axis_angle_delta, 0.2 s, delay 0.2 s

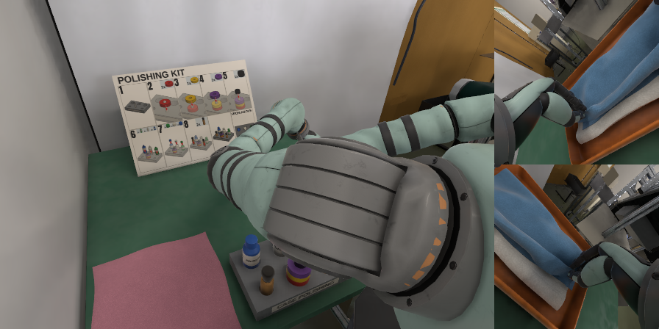R 460 75 32, 0 0 -100, 54 -84 0, 0, tips 15 38 102, 18 49 105, 3 43 104. L 625 177 37, 5 1 -100, -58 81 -2, 0, tips 9 -31 103, 17 -37 104, 3 -45 103. Base. Camera -118 295 532, 81 8 -58, 10 -99 0

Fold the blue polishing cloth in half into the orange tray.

right position: 0.0 0.0 0.0; gripper: 0.3; thumb: -0.1 -0.9 0.1; index: -0.1 0.5 0.0; middle: 0.0 1.0 0.1
left position: 0.0 0.0 -0.1; gripper: 0.4; thumb: 0.4 0.4 0.0; index: 0.0 -1.1 0.1; middle: 0.0 -1.0 0.2
base: 0.0 0.0 0.0
